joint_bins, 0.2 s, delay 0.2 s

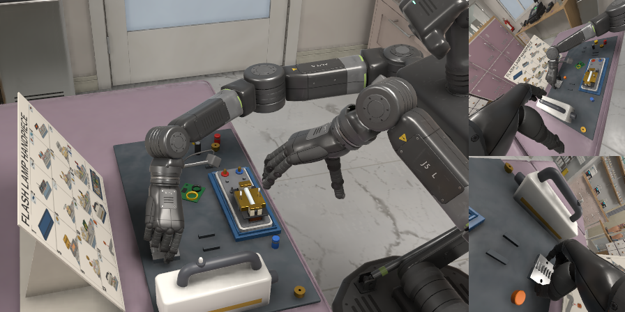R joints 103 13 -84 45 109 -60 -64, 730 -36 23, 21 -2 -98, 10 100 0, 34, tips 15 11 124, 15 77 125, 6 43 72, -10 41 64, -21 39 58. L joints 127 48 -70 104 99 -85 21, 522 149 291, 0 0 -100, -77 64 0, 96, tips 15 12 123, 21 -106 124, 4 -106 125, -13 -107 122, -28 -104 102. Torso joints 96. Camera 922 867 950, -28 -75 -60, -94 33 3

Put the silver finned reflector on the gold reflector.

143 139 117 153 129 133 160 51 128 128 128 128 128 128 128 128 127 128 128 127 128 128 127 129 128 128 128 128 128 128 255 128 128 128 128 128 128 128 128 128 128 128 128 128 128 128 128
